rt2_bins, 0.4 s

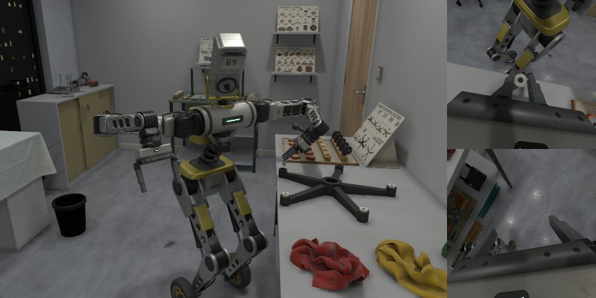R 317 -470 183, 38 0 -93, 0 -100 0, 110. L 217 235 98, -51 -49 -70, -70 72 0, 27. Base. Camera 1245 -947 634, -75 59 -31, 62 79 0

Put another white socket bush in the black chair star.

0 128 128 128 128 128 128 0 132 119 111 129 126 127 254 128 128 128
